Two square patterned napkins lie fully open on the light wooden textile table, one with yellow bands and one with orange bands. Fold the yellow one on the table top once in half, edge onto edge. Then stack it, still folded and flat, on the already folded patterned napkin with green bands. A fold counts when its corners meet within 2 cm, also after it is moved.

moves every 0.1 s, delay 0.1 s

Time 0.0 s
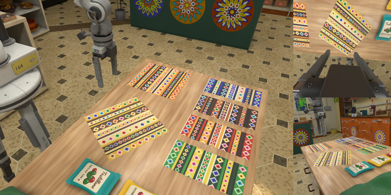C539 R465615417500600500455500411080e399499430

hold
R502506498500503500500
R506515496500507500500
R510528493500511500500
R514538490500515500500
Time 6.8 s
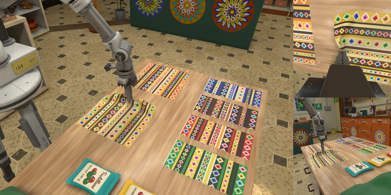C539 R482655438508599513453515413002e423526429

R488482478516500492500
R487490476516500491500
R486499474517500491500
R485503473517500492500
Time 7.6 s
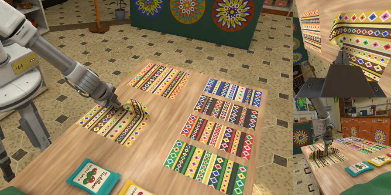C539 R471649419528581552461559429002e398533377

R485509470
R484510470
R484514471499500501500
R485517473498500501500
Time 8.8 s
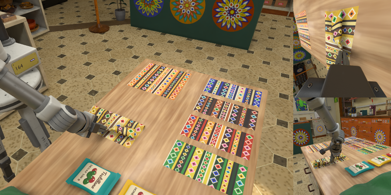C539 R459660397530578555463563432002e386544364

R502496504500500500520
R502494504
R501493502
R498489497
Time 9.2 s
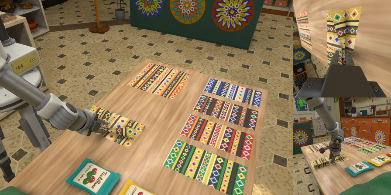C539 R460658398530578555463563432022e386543365

R495484491499500500500
R494481488497500501500
R495480490493500504494
R498485497489500506500
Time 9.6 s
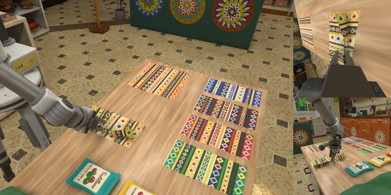C539 R459653396530579554462562431022e384538366

R501491503486500508495
R503497506484500509500
R505498508483500509497
R505499509483500509500
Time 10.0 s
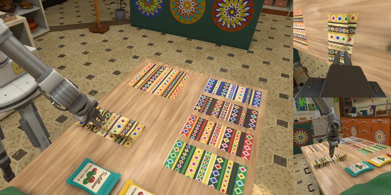C539 R458648396521590539457544421012e392525378

R505499509484500509500
R505499509484500509500
R505499509484500509493
R505500509485500508500
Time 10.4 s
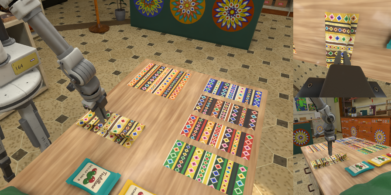C539 R460648399509598518453520414007e404517399

R504500507487500506500
R503500504492500504500
hold
R500500500
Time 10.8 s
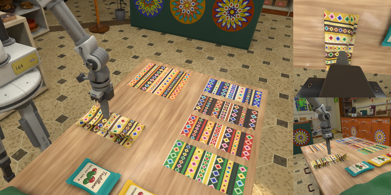C539 R462648402500600500452500412000e412516416

hold
hold
R501507502498499500500
R502514504497499501500
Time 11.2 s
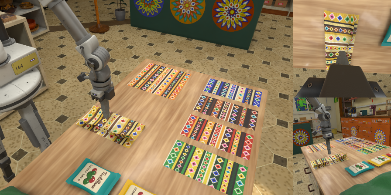C539 R462648402500600500452500412000e412516416

R502520505
R502521503499500501500
R501521502
R500519501
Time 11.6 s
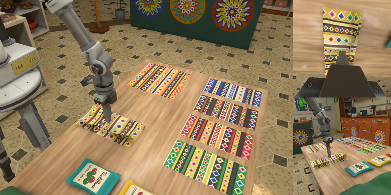C539 R463657404499600497453497412000e418522418

R500516500
R500514499500500500513
R499509498
R497503495500500500526
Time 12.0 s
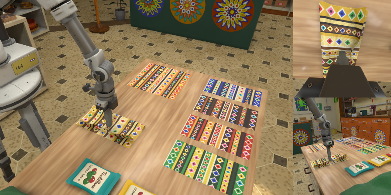C539 R463662403498600497453497412012e420526417

R496501494
R496501493500500500513
R495501493
R496501493500500500513
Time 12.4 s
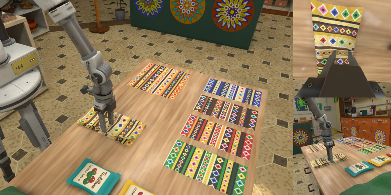C539 R462662401499600498453497412039e419526416

R495501492
R496501493500500500513
R496501493
R496501493
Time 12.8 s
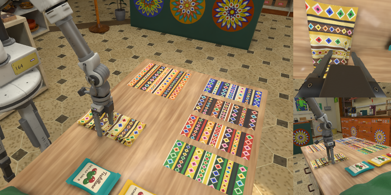C539 R460662398499600498453498412064e418525413

hold
R498502497
hold
hold
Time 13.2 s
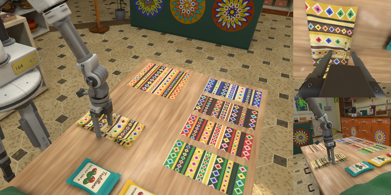C539 R459662397499600498453498412064e418525412

R500492501499500501497
R499481503499500501481
R491473510
R480472517500500500475
R467482525
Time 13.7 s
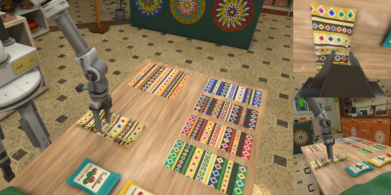C539 R458656399499600497453497412045e415520415

R457493529500500500475
R454502530
R458506527500500501491
R471515519
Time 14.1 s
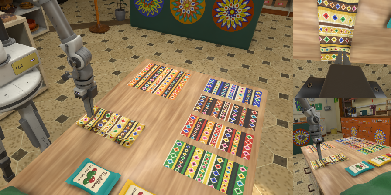C539 R443651409499600497453497412003e409510421

R485523510
R495525503
R498521500
R499512497
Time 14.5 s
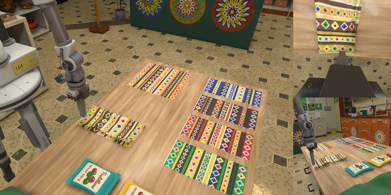C539 R435659415498600497453497412000e412514424

R497505494500500500514
R496501492
R496501492500500500526
R496501493
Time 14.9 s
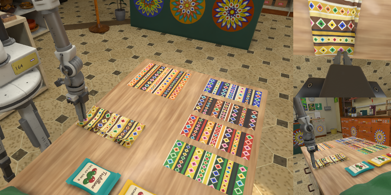C539 R434662413498600497453497412014e414516422

R496501493500500500515
R497502495501500499500
R499502498502499498490
R500502499502500499490
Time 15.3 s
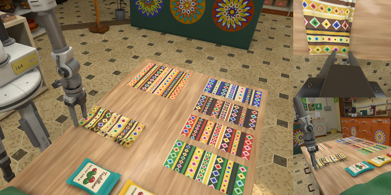C539 R433662410499600498453498412042e413516418

R500503499501500500510
R500502500
hold
hold
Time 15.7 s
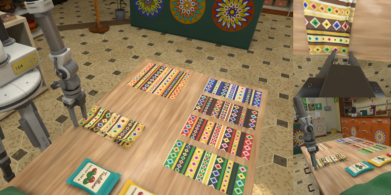C539 R433662410501600500453500412044e412516415

R500492501500500500497
R502482502500500501490
R511473499499500500494
R523471495499500500494
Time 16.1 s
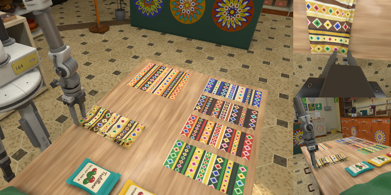C539 R433659410500600500453500412034e410513416

R536480488
R545492482500500501493
R550500478
R551500478499500500493
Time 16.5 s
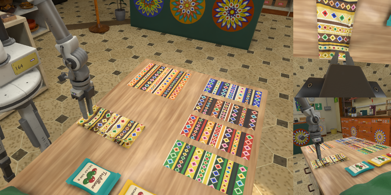C539 R445651406500600499453499412021e408511417

R551500478499500500500
R551500478499500500494e517527489
R551501478
R551501478499500500495
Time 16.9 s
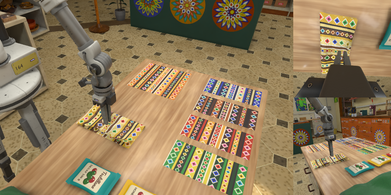C539 R466651397499600499453498412005e415521413

R548504480
R542508482
R527516488
R513522494499500499500
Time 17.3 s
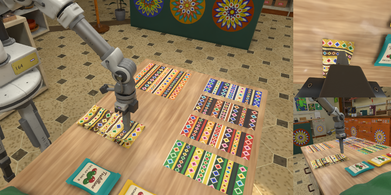C539 R484653389498600498453497412000e422535410

R504523498
R501519499
R499512497
R497504494500500500515
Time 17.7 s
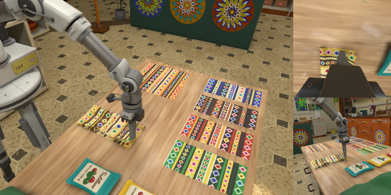C539 R488661387498600497453497412000e425544409

R496501492
R495501492500500500529
R495501492
R496501493500500500516
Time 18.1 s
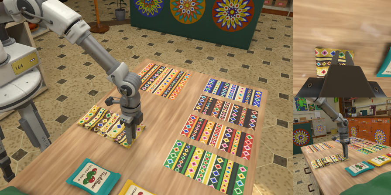C539 R486662384499600497453497412028e425544407

R497501495501500499500
R499502499503500499492
R499502499502500499490
R499502500501500500503
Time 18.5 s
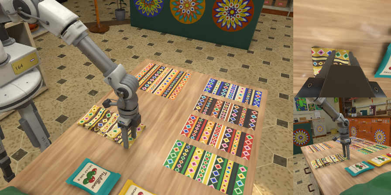C539 R485662383500600499453499412043e424544405

hold
hold
R500501500
hold
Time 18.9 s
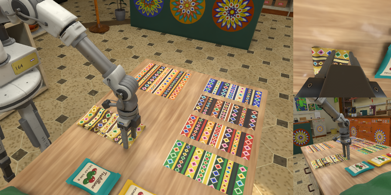C539 R485662382500600500453500412046e423544404

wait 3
R500493500
R501483500499500499506
R506472502498500497500
R512469504497500494512
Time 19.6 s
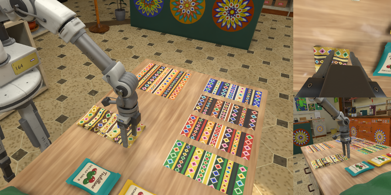C539 R486658382501600500453500412052e423541404

R521471506495500490500
R527476506493500487506
R526483506493500487500
R521488505495500490500
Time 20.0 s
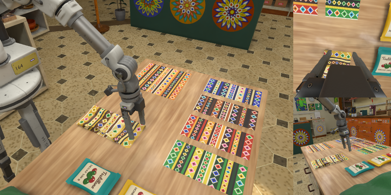C539 R495646385517598491453500412070e421531411

R512494502497500494500
R505497501
hold
hold
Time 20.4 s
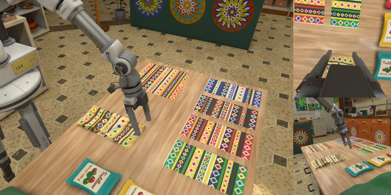C539 R498645386522597488453500412070e421530413

hold
R508503495499500499500
R518506490498500496500
R531509483497500493500
R539511478495499491500
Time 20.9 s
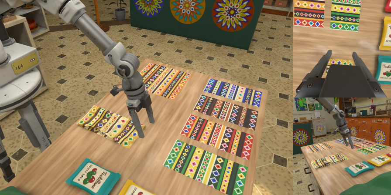C539 R503646383525596487453500412070e422532413

R546513474494499490500
R548514474494499489500
R544515475495500490500
R537517479496500491500
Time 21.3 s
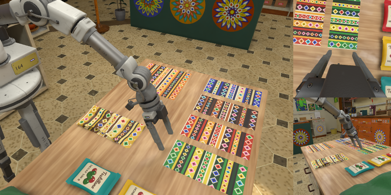C539 R521651373538590480454500411070e427547410

R527518485497500494500
R517518491
R510516495499500498500
R506514497
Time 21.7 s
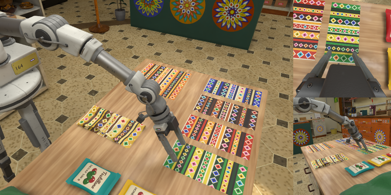C539 R530658368543587477454500411070e430565409

R503509499
hold
hold
R493501504
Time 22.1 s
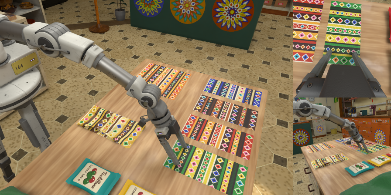C539 R532661367544587477454500411070e430571408

R484501509
R475501514
R470501516
R467501517500501501500
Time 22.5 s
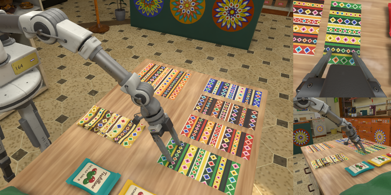C539 R525661371545586477454500411070e430561410

R467501518
R468501518
R469501518
R474501514
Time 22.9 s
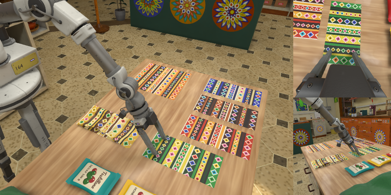C539 R512661378544586476453500412070e428546415

R481501511
R489501505
hold
hold
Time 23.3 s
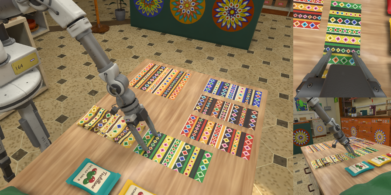C539 R505661382544587476453500412070e427540419

R501501500500501500500
hold
hold
R500501500
R499497501
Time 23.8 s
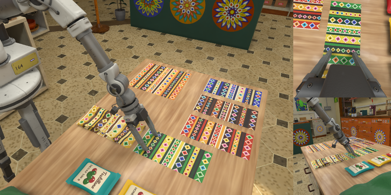C539 R505661382544586476452500412070e427540419

R498490501
R494481503500500500493
R487477506500500499494
R480481511499500497486
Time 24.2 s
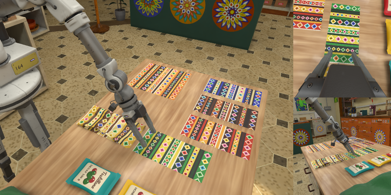C539 R503656383544586476452500412063e426537420

R473490515498500496500
R472497516497500496486
R476499512498500497500
R485500507499500498500
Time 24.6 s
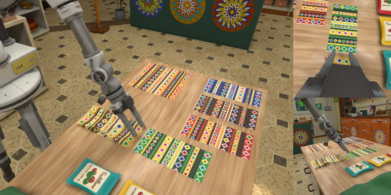C539 R493652388549583474452500412044e423527427

R493500503
hold
hold
hold
R500507500
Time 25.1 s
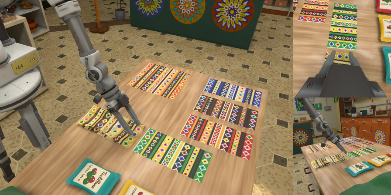C539 R490652390550583473452500412044e423526430

R499514501
R499517501
R499516500
R500514500
